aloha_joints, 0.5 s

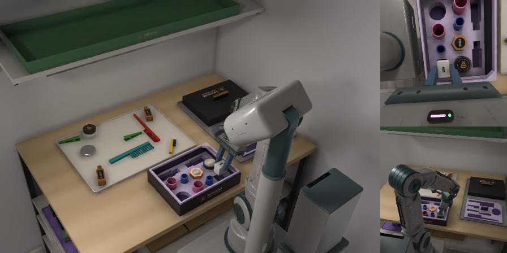R joints 15 -6 -15 139 17 56 50, 302 -74 80, 1 31 -95, 100 -1 0, 29. Torso joints 355. Base. Camera -473 721 1145, 60 -49 -63, -61 -79 4
[0.264, -0.101, -0.261, 2.433, 0.303, 0.984, 0.866, 0.26, 0.355, 0.000, 0.000, 0.000]

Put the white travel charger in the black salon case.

[0.268, -0.072, -0.271, 2.473, 0.319, 0.923, 0.825, 0.00, 0.355, 0.000, 0.000, 0.000]
